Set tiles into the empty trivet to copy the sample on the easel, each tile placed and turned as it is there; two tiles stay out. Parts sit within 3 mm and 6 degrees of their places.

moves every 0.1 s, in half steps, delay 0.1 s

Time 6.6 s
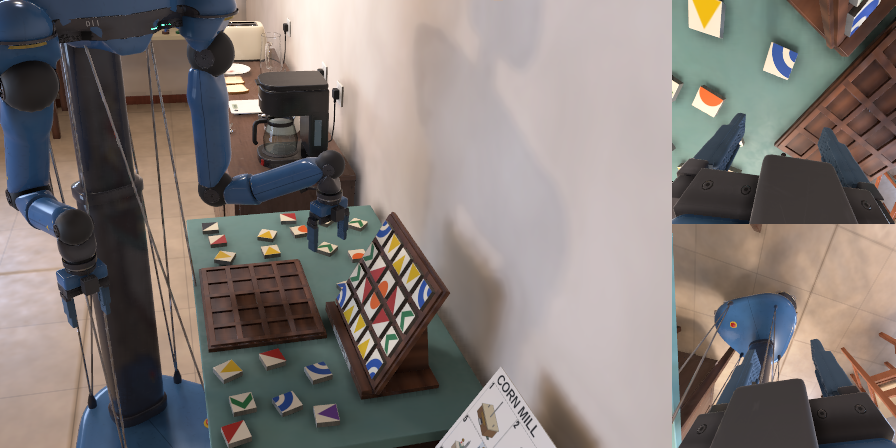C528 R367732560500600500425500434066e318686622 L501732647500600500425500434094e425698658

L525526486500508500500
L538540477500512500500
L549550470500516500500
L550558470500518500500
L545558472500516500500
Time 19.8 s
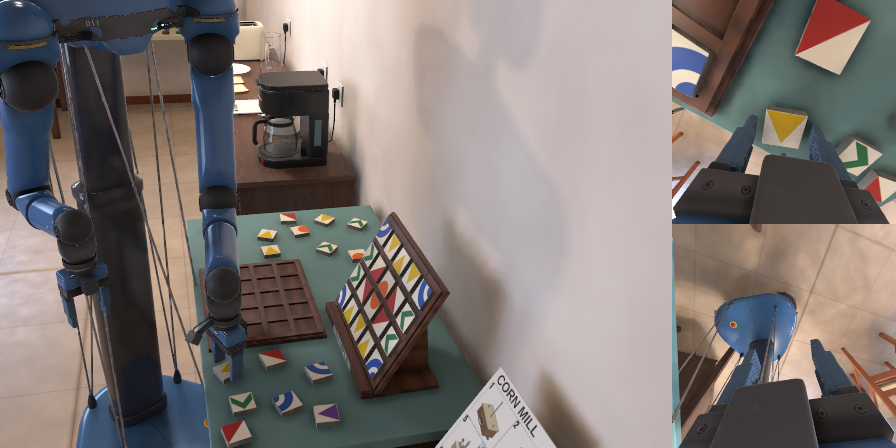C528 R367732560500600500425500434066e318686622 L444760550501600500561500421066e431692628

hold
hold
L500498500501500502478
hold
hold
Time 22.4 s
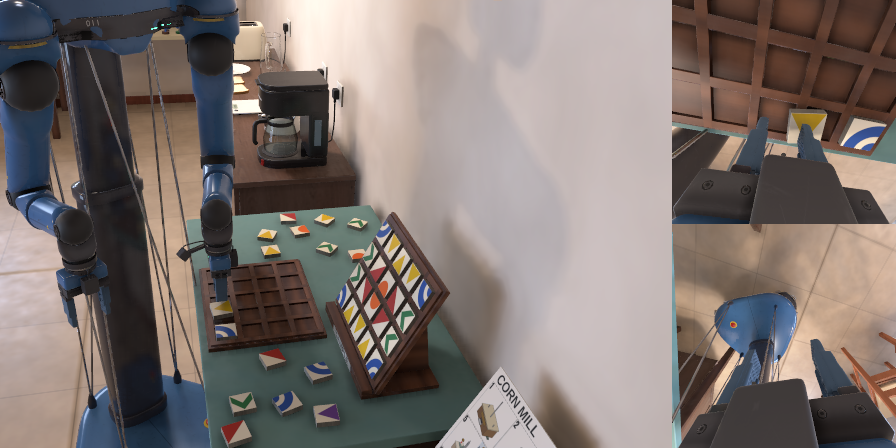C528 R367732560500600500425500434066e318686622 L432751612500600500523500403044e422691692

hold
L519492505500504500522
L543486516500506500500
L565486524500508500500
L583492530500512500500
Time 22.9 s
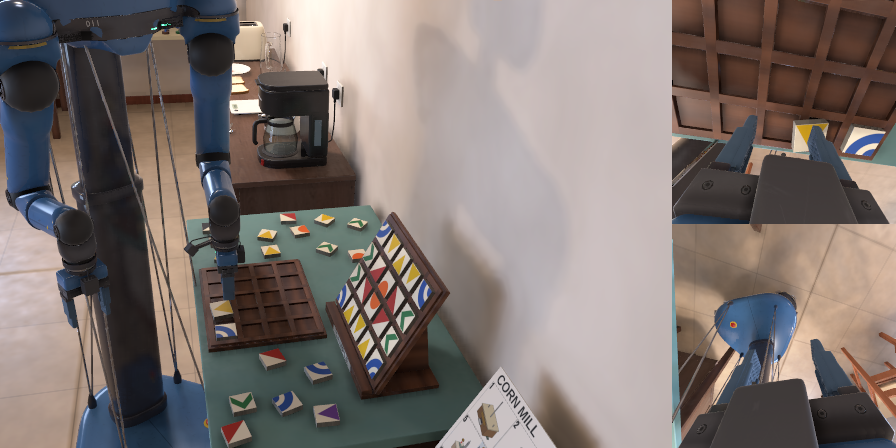C528 R367732560500600500425500434066e318686622 L443748616500600500517500402066e415691691

L594496532500514500500
L599498534502516499500
L604500535502516499500
L604500537501516497500
L602500542501516497500
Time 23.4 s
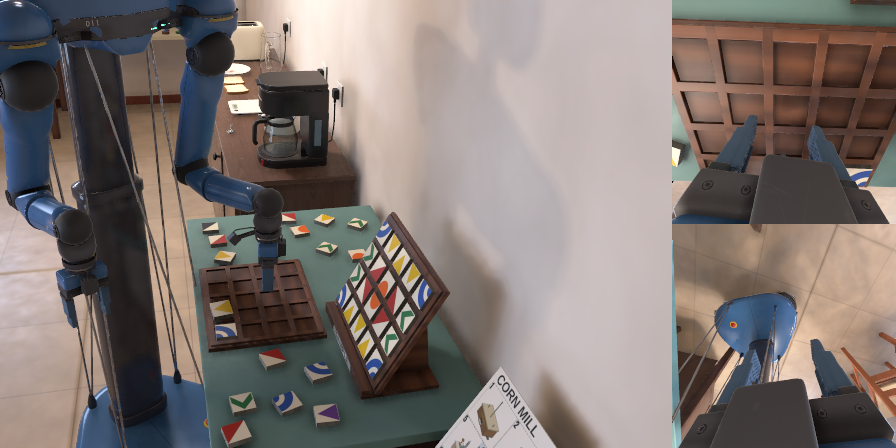C528 R367733560500600500425500434066e318686622 L470748626500600499503499400066e405694675

L598500548502516499500
L593500556502516499500
L586500565501518497500
L575500576501518497500
L564498587502518499500
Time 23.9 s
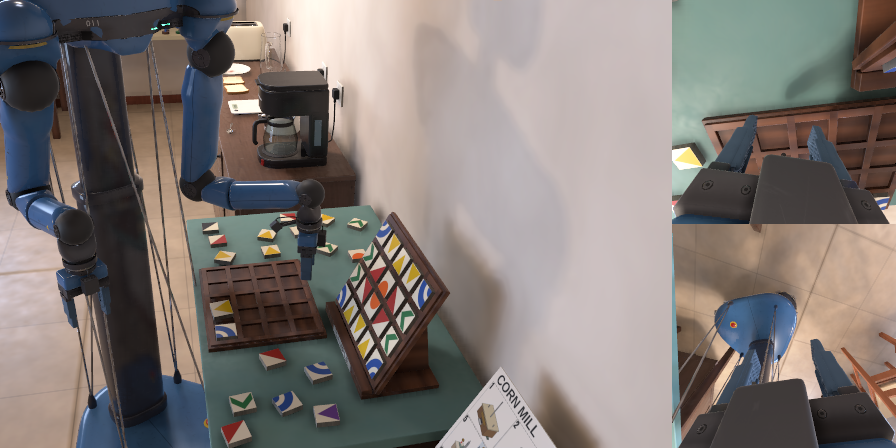C528 R367732560500600500425500434066e318686622 L493748644500600499486499401066e414697661

L547498598502518499500
L534500603502516499500
L522500605502516499500
L512500607502516499500
L503498608501516497500
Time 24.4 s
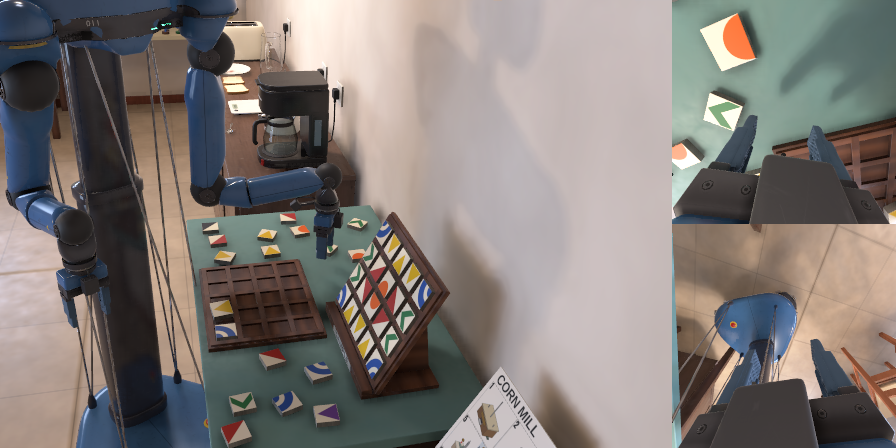C528 R367732560500600500425500434066e318686622 L500748670500600499472499404066e422698657

L499500608502516499500
L495500609502516499500
L493500610502516499500
L491500609503516501500
L492500606503514501500
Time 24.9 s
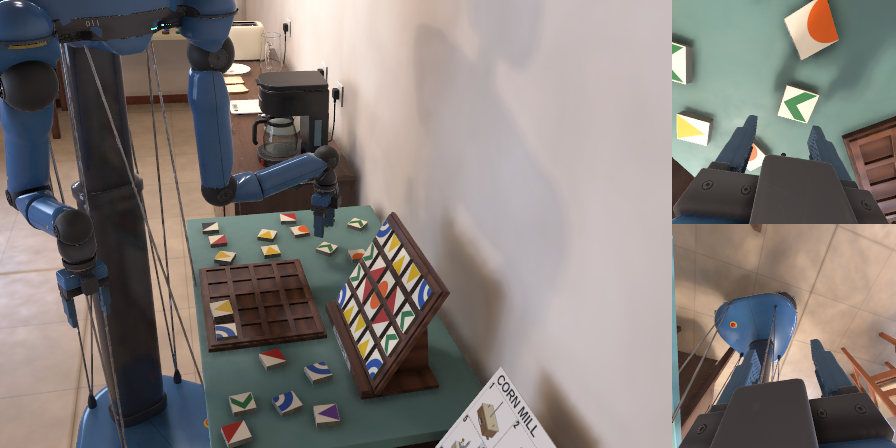C528 R367732560500600500425500434066e318686622 L498748700500600499458499409066e429698660

L493498604502514499500
L492498595502514499500
L495498575502510499500
L496500551503508501500
L498500527
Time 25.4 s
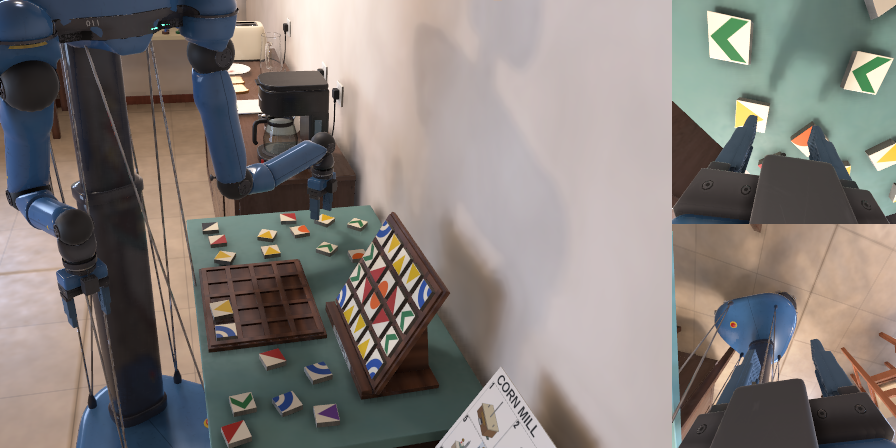C528 R367732560500600500425500434066e318686622 L496748723500600500448500415066e437696668

hold
hold
hold
hold
L500498500499498498500
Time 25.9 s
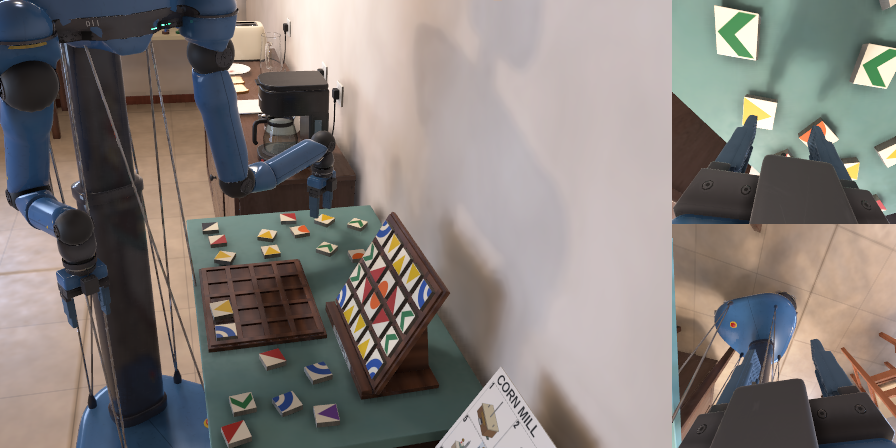C528 R367732560500600500425500434066e318686622 L496748723500600500448500415066e438696669

L501498502
L501500502500498500500
hold
hold
hold
L499500498498502501500
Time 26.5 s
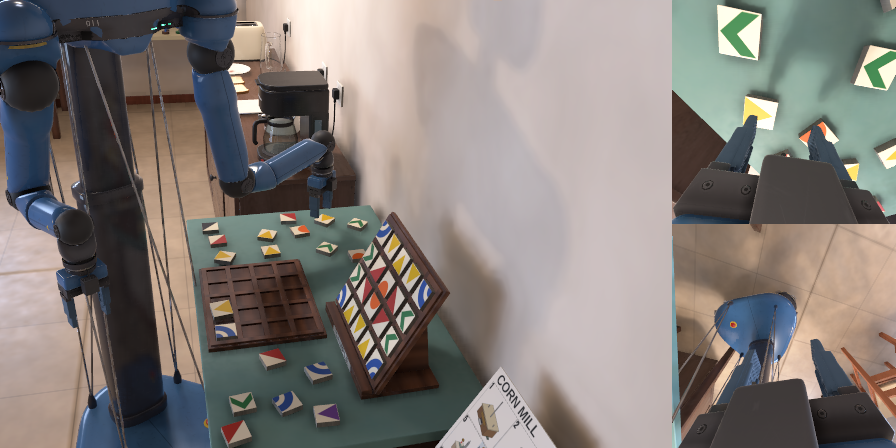C528 R367732560500600500425500434066e318686622 L496748723500600500449500414066e438696669

hold
hold
L500498500502500499500
L501498502
hold
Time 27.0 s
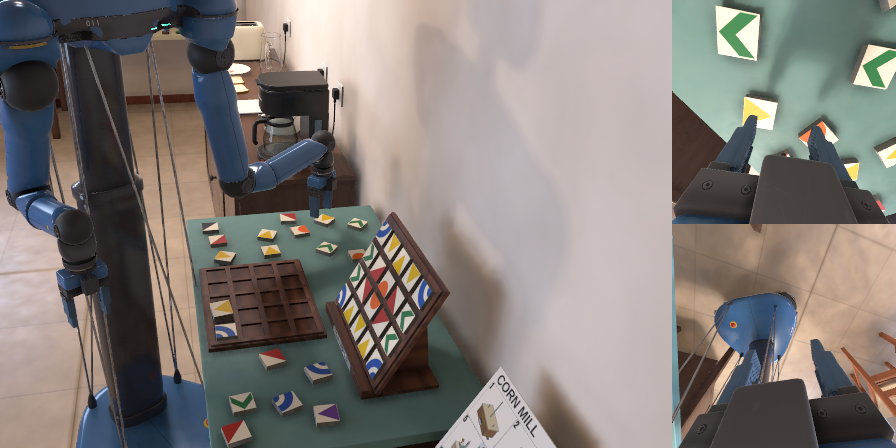C528 R367732560500600500425500434066e318686622 L496748723500600500448500414066e438696669

L500500500
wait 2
L508500520
L513502540500502500500
L514510542
L510520532
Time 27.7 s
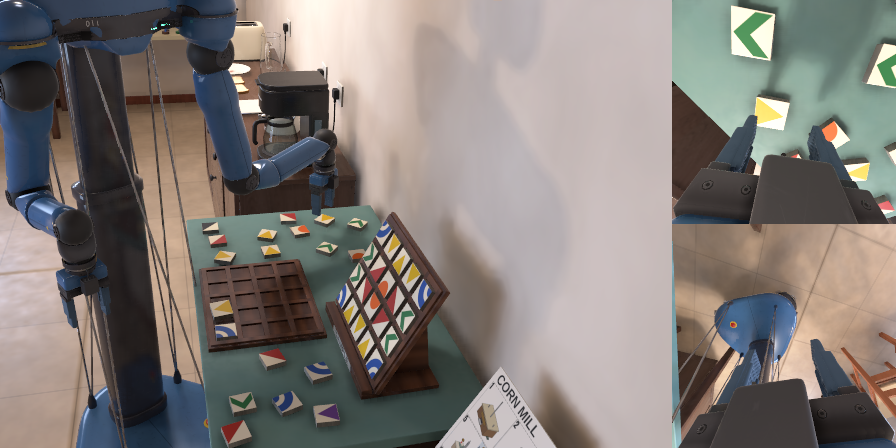C528 R367732560500600500425500434066e318686622 L499749730500600500448500415066e442695673

L507514517
L502504506
hold
hold
L502514499501502502500
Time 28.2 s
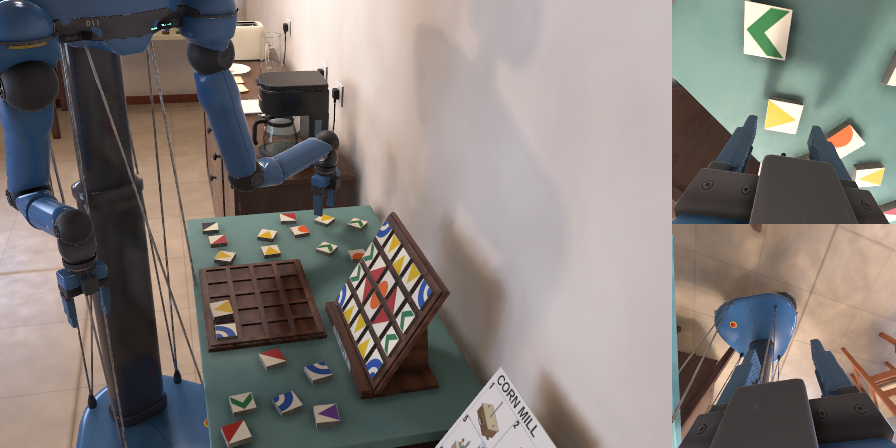C528 R367733560500600500425500434066e318686622 L499751732500600500448500415066e443695675

L503530501
L503536501
L500532500
L500522500
L500514500
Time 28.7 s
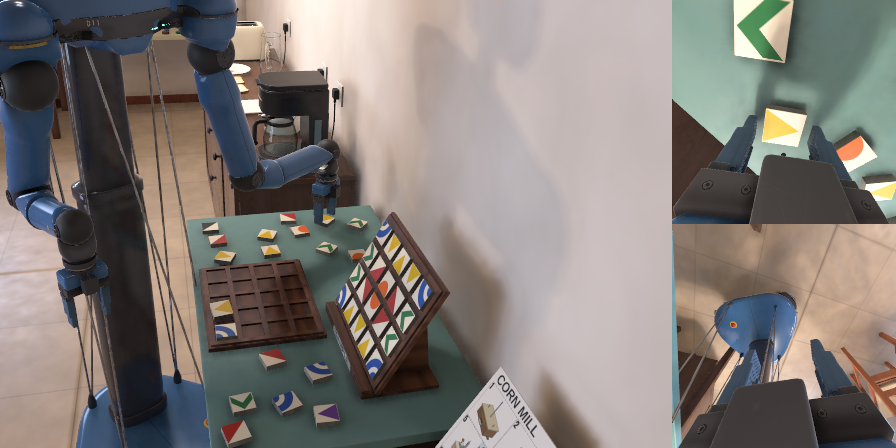C528 R367732560500600500425500434066e318686622 L500760732499600500447500415066e444694676

hold
hold
L500500500500500500478
L500500500
hold
hold
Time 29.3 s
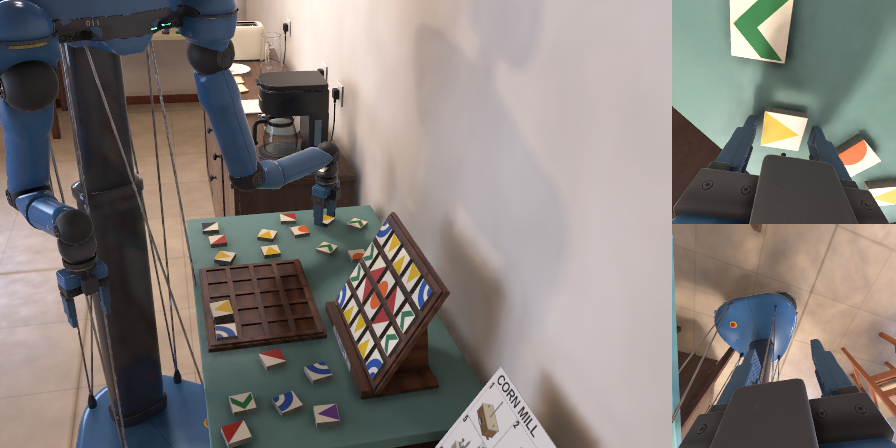C528 R367732560500600500425500434066e318686622 L500760732499600500447500415053e444694676

hold
hold
L500496500
L500482500
L499468498500500500490
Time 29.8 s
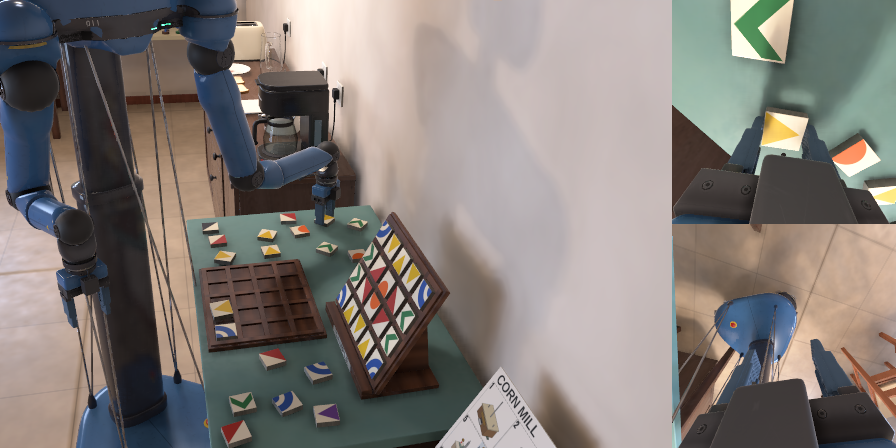C528 R367732560500600500425500434066e318686622 L500758732499600500447500415049e444694675

L499460486500502500500
L501458470500506500500
L502464444500510500500
L500472418498514501500
L500484401498518501500
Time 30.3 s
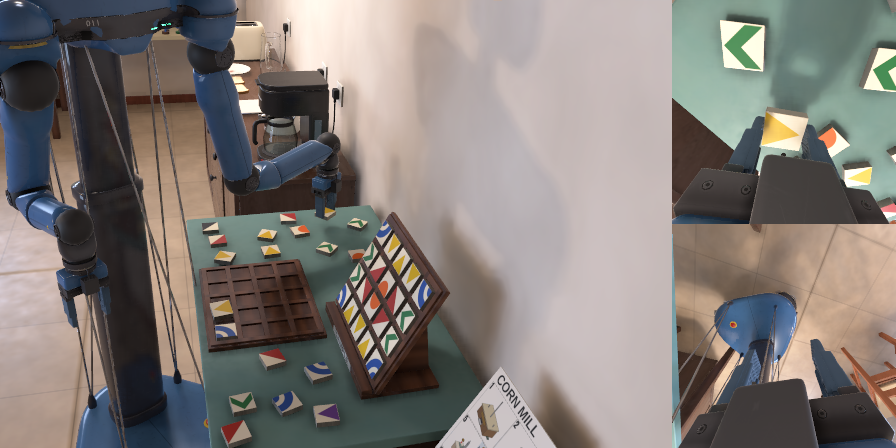C528 R367732560500600500425500434066e318686622 L500749720499600500441500419049e439696669

L502494394500518500500
L502498390500518500500
L502500390497520499500
L501500392497520499500
L501500392498520501500
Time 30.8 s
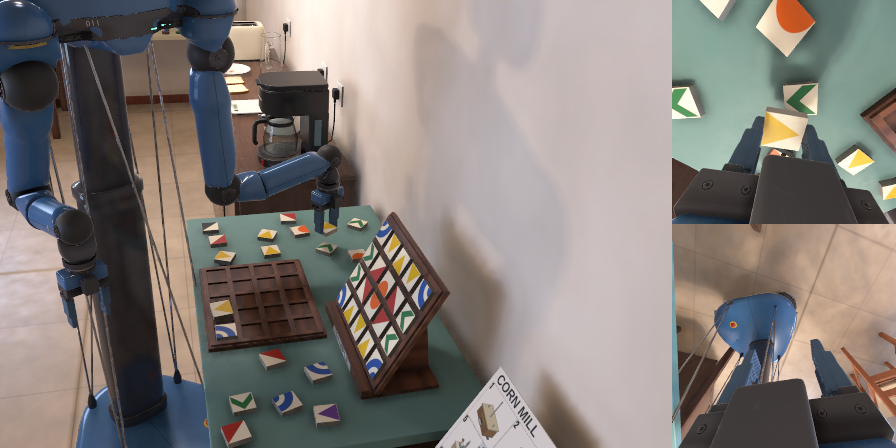C528 R367732560500600500425500434066e318686622 L500748687500600501426500433049e427698659

L500500390498520501500
L498502389497520499500
L494502391497520499500
L489500390498520501500
L481500391498518501500
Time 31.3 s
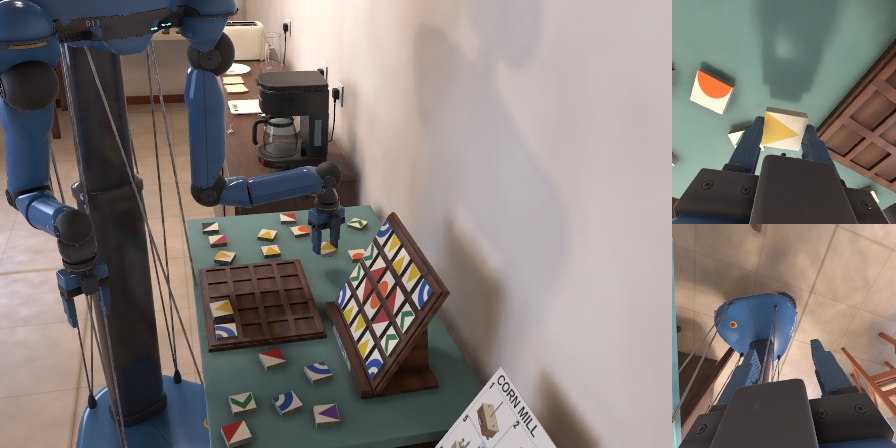C528 R367732560500600500425500434066e318686622 L498748657500600501414500448049e420697658

L476500394498520501500
L472500395498520501500
L468500395497520499500
L466502395497520499500
L466504397498520501500
